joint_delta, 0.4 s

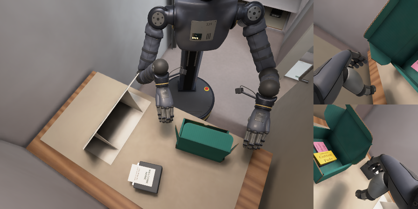R joints 31 19 -15 129 18 -100 12, 533 -176 1011, 28 -4 -96, 94 23 26, 67, tips 15 6 124, 21 88 125, 4 88 126, -12 88 122, -28 90 109. L joints 44 26 -24 105 29 -75 4, 649 168 1021, 40 3 -92, -83 44 -35, 67, tips 15 -6 124, 21 -88 126, 4 -88 125, -12 -88 122, -27 -87 110. Torso joints 678. Base. Camera 884 -162 1782, -46 -8 -89, -4 100 -7

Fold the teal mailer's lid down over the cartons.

R531494546319607711395501t500499500m500500500r500500500l500500500 L566494525342722588292501t500500500i500500500m500500500r500500500l500498499 B500500500
